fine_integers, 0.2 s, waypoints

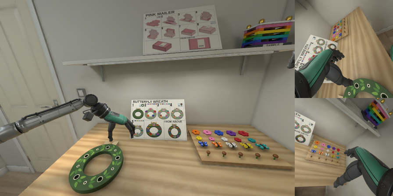R 562 -215 500, 0 0 -100, 100 0 0, 96, tips 15 -12 123, 21 106 124, 4 106 125, -13 107 122, -28 104 102. L 439 349 201, 0 0 -100, -63 78 0, 84, tips 15 3 124, 21 -96 125, 4 -97 125, -12 -97 122, -28 -96 107. Base. Head 27 11. Camera 145 42 517, 85 44 -30, 44 -89 -6
56159,-21481,49986,-22175,-22177,-10,9600,1493,-1203,12307,2112,10564,12424,394,10633,12533,-1256,10668,12163,-2815,10436,10223,43941,34866,20077,10512,-29591,55,8397,1538,274,12430,2100,-9596,12511,407,-9650,12523,-1243,-9705,12156,-2778,-9584,10666,0,0,0,4650,1857

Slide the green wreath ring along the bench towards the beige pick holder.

56149,-21462,50037,-22181,-22182,-5,9600,1492,-1200,12307,2112,10562,12425,393,10631,12533,-1256,10666,12164,-2815,10434,10224,42355,37146,15460,6624,-30735,24,8405,1536,306,12423,2095,-9619,12500,402,-9703,12526,-1246,-9737,12160,-2813,-9744,10645,0,5,1,4650,1857
